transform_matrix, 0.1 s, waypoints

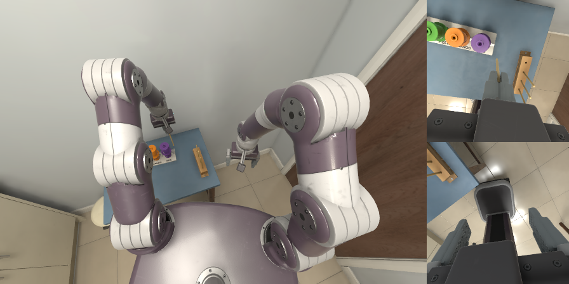R 341 -79 290, 0 0 -100, 0 -100 0, 94. L 494 272 286, 14 5 -99, 39 -92 1, 4. Base. Camera 14 7 920, 56 5 -83, 9 -100 0
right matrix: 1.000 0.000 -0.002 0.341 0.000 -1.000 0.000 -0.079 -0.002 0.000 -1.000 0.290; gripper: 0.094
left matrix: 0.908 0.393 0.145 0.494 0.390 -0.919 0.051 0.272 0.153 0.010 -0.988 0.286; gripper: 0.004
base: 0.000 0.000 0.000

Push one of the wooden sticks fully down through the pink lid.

right matrix: 1.000 0.000 -0.001 0.341 0.000 -1.000 -0.001 -0.079 -0.001 0.001 -1.000 0.290
left matrix: 0.907 0.396 0.145 0.472 0.391 -0.918 0.061 0.347 0.158 0.002 -0.987 0.295; gripper: 0.000
